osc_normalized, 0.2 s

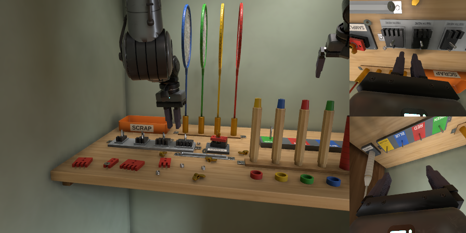R 460 -256 268, 57 -8 -82, 16 99 2, 94. L 465 254 75, 14 -9 -99, 18 98 -6, 21. Base. Camera -450 80 318, 96 18 -22, 19 -98 1

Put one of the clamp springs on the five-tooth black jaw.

[0.000, 0.000, 0.000, 0.000, 0.000, 0.000, -1.00, 0.033, -0.245, -0.017, 0.016, -0.048, -0.561, 0.56, 0.000, 0.000, 0.000]
